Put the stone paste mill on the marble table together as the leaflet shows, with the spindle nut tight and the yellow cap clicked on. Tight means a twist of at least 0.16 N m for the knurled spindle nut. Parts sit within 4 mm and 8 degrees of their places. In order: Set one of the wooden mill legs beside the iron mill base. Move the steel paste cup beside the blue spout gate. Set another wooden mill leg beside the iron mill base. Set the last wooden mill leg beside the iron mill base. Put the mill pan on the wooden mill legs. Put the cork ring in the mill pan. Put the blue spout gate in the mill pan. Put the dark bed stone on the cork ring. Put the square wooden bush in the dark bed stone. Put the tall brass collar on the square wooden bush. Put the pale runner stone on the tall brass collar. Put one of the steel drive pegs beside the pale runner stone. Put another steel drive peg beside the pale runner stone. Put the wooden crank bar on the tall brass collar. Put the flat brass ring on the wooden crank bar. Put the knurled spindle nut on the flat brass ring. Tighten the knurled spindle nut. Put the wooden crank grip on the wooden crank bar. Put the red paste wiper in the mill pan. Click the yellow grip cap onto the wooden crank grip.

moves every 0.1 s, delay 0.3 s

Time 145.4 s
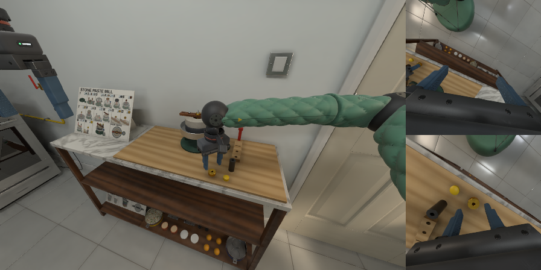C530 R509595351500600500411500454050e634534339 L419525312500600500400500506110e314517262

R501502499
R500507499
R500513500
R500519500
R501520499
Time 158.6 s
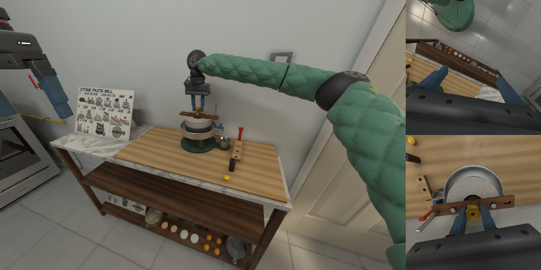C530 R493560412500600499405501532031e602522351 L419525311500600500400500506110e314517262

R502498499500552499500
R501498499500539499500
R501498499500525499500
R501498499500519499500
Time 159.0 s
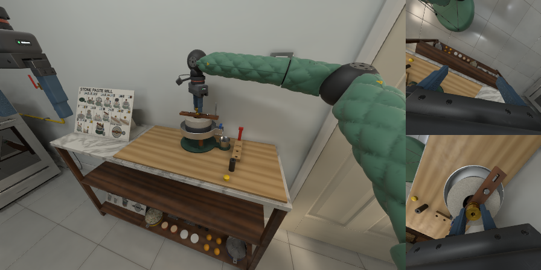C530 R493560412500600499469501595031e603514349 L419525311500600500400500506110e314517262

R501498499500517499500
R501498499500518500500e493496501
R501498499500520500500
R501498499500533499500
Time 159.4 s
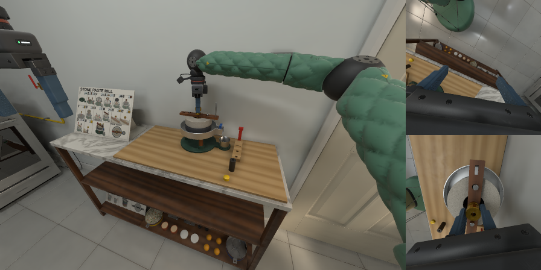C530 R493560412500600499508501600031e602512348 L419525311500600500400500506110e314517262

R501498499500547499500
R501498499500552500500e492487497
R501498499500550500500
R502498499500531499500
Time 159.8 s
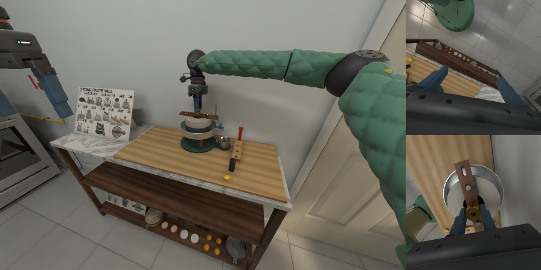C530 R493560413501600499549500587031e601508347 L419525311500600500400500506110e314517262

R502498499500511499500
hold
R501498499501500500500
hold
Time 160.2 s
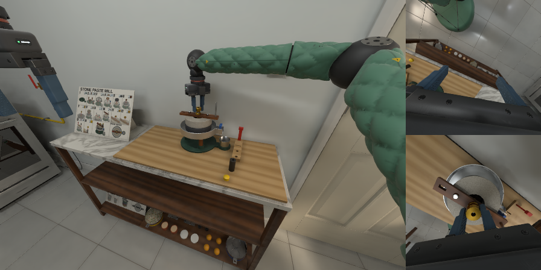C530 R493560413500600499588500547031e600503345 L419525311500600500400500506110e315517262

hold
R501498499500500500511
hold
hold
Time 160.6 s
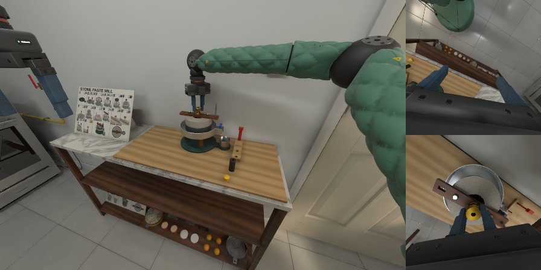C530 R493560412500600499589500546031e600503345 L419525311500600500400500506110e315517262

hold
R501498499501496500500
R501498499500477500500
R501499498500457500500
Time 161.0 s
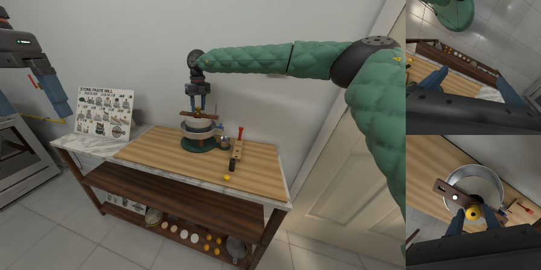C530 R493560413500600499589500546042e600503345 L419525311500600500400500506110e315517262

R501500499500447501500
R501499499500446501500e498517508
R501498499500445501500
R501498498500447500500
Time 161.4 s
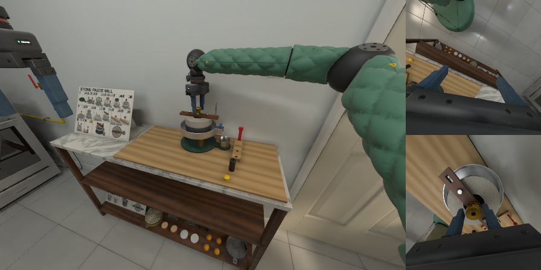C530 R493560412501600499561500579042e601506346 L419525311500600500400500506110e315517262

R501499498499446500500
R500499499499445500500e495516507
R501499499500446501500
R501498499500447501500
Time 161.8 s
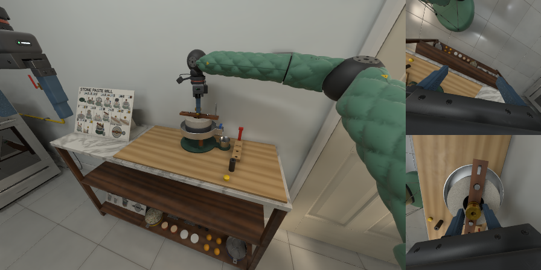C530 R493560412501600499472501596042e602515349 L419525311500600500400500506110e314517262

R501499499500446501500
R501498499500446501500e494513506
R501499499500446500500
R501498499500446500500
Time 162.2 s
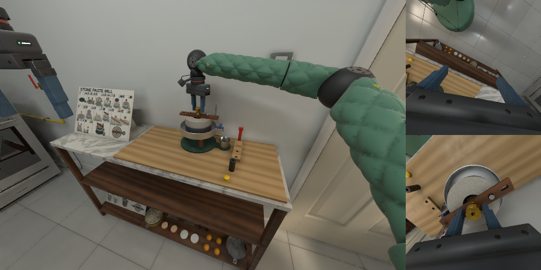C530 R493560412500600499411500545042e603521351 L419525311500600500400500506110e314517262

R501499498500447500500e494512505
R501499499500451500500
R501498499499469500500
R501498499500489500500
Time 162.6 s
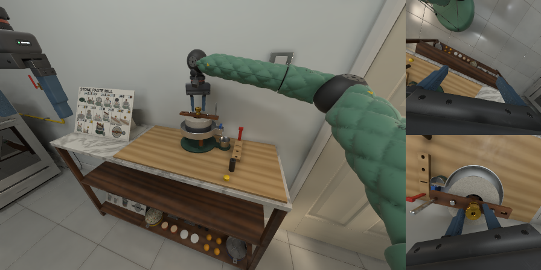C530 R493560413500600499403500475042e602524352 L419525311500600500400500506110e314517262

hold
R501499498500500500460
R500498499500500501460
R500498499500500501460
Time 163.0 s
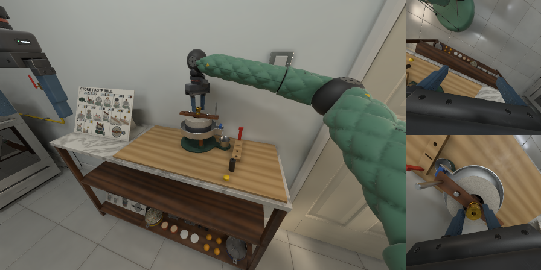C530 R493560412501600499419500441042e602526352 L419525311500600500400500506110e315517262

R501499499
R501499499500500500490
R501499499500500500490
R501499499500504500490
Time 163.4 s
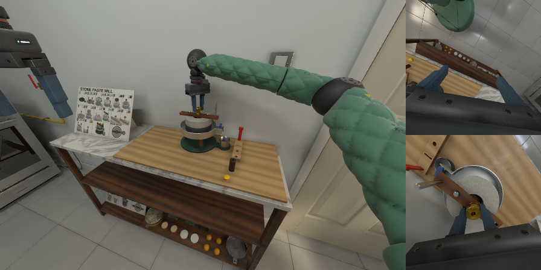C530 R493560412500600499419499441031e602526352 L419525311500600500400500506110e315517262

R501499499500523500500
R501499499500543499500e495493500
R501499498500553499500
R501499498500552499500
R501499499500539499500
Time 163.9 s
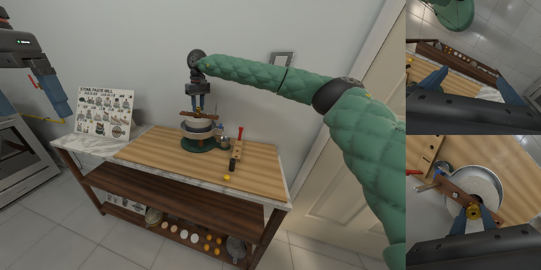C530 R493560413500600499412499453031e602526352 L419525311500600500400500506110e315517262

R501499499500525499500
R501499499500519499500
R501499499500518499500e495496500
R501499499500518499500
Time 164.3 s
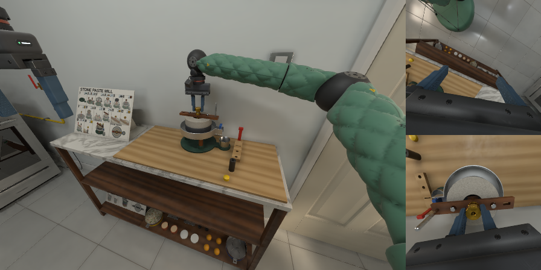C530 R493560413500600499404500527031e602522351 L419525311500600500400500506110e314517262

R501499499500520499500
R501499499500533499500
R501499499500544499500
R501499498500538499500e493492500
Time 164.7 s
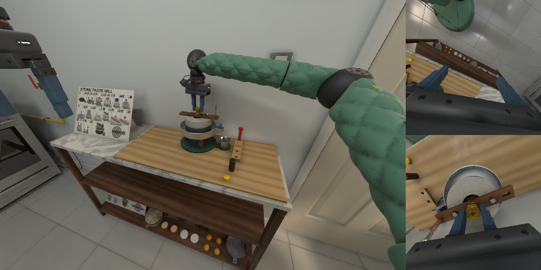C530 R493560413500600499415500553031e602519351 L419525311500600500400500506110e314517262

R501499498500524499500
R501499499500519499500
R501499499500518500500
R501499499500518500500
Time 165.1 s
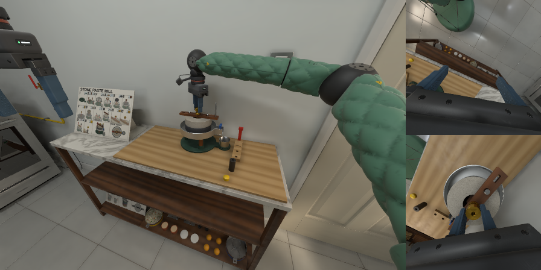C530 R493560413500600499451501587031e602516350 L419525311500600500400500506110e314517262

R501499499500520500500
R501499499500533500500
R501499499500547499500e493489498
R501499499500553499500
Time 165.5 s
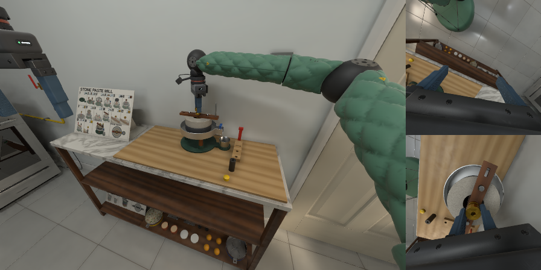C530 R493560413500600499477501597031e602514349 L419525311500600500400500506110e314517262

R501499499500554499500
R501499499500554499500
R501499499500551499500e491487497
R501498499501531499500
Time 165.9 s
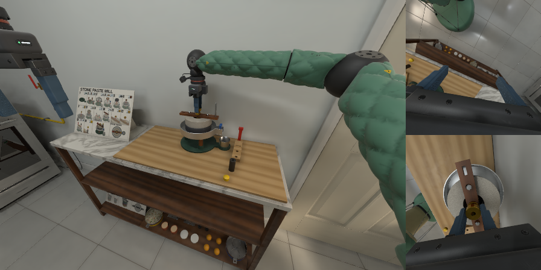C530 R493560413500600499548501588031e601508347 L419525311500600500400500506110e314517262

R501498499501511500500
hold
hold
R501498499500500500510
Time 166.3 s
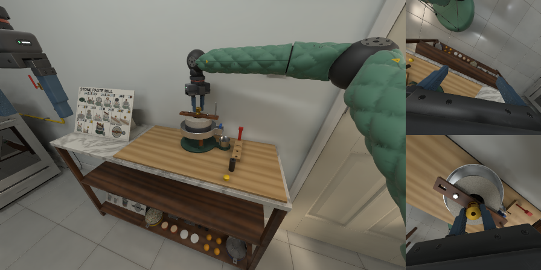C530 R493560412500600499589500546031e600504345 L419525312500600500400500506110e315517262

hold
hold
hold
R501499499501496500500
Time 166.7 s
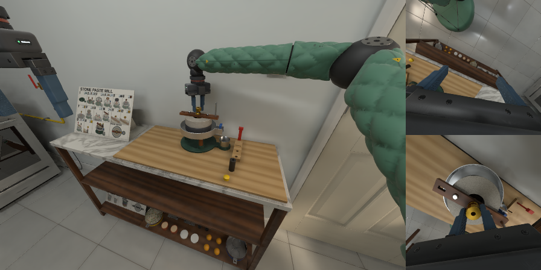C530 R493560412500600499589500545033e600504345 L419525311500600500400500506110e315517262

R501499499500477500500
R501499499500457500500
R501499499500447501500
R501499499500445501500e498518508
